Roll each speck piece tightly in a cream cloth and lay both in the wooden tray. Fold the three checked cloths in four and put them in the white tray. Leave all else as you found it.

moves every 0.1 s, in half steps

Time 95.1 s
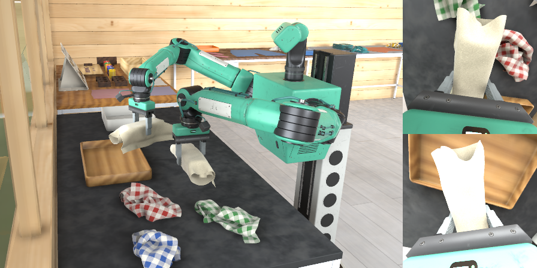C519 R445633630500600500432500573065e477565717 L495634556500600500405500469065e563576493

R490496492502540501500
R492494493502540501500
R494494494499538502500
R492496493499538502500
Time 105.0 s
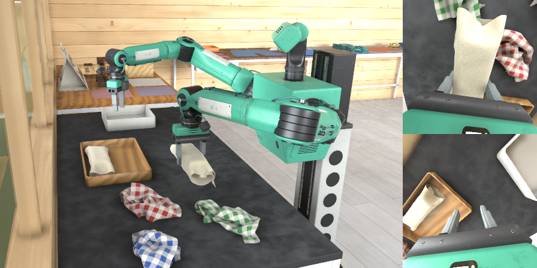C519 R415621674500600500524500597050e484565736 L495634556500600500405500469065e563576493

R513492580500462500495
R515494579501462498500
R516496578501462498495
R516496578500462500500
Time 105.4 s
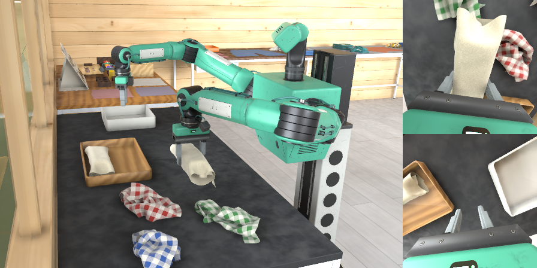C519 R417620691500600500496500600040e489568748 L494634556500600500405500469065e563576493

R514494577500462500496e527514547
R513494571500466500500e524512539
R513496562501470498500e521512532
R510498547501478498500e515510522
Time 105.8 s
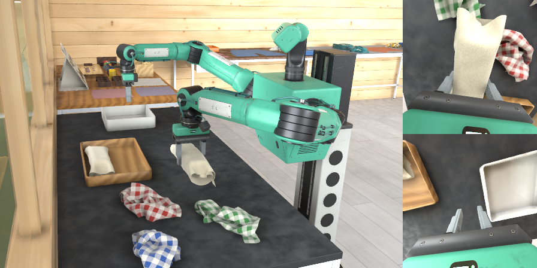C519 R419620705500600500472500596036e495572758 L494634556500600500405500469065e563576493

R507498529500486500500
R505498512500492500500
hold
hold
hold
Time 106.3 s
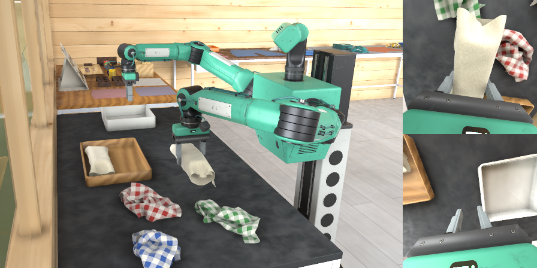C519 R420620708500600500468500595036e497572760 L494634556500600500405500469065e563576493

hold
hold
hold
R504496497
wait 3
L493496508
